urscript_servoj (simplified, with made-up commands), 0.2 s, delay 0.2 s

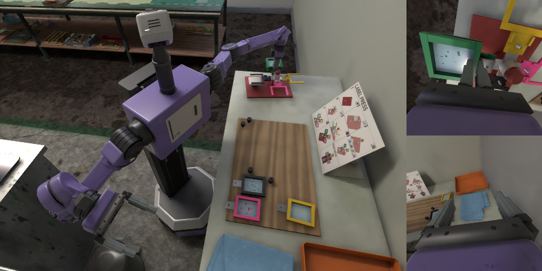R joints -14 61 -109 128 70 96 -32, 400 -413 431, 87 34 -36, 37 -93 3, 94. L joints 111 117 83 58 36 118 -61, 124 818 107, 0 0 -100, 61 -79 0, 12. Torso joints 737. Base. Camera 645 -428 986, -45 45 -77, 76 65 -5
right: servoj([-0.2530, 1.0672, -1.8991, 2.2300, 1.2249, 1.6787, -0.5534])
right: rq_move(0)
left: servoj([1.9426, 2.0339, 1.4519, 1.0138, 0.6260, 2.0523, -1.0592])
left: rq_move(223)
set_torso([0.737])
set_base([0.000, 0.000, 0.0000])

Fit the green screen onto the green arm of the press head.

right: servoj([-0.2531, 1.0662, -1.8987, 2.2297, 1.2250, 1.6790, -0.5545])
left: servoj([1.9733, 2.0402, 1.4114, 1.0116, 0.6375, 2.0201, -1.0437])
left: rq_move(255)
set_base([0.000, 0.000, 0.0002])
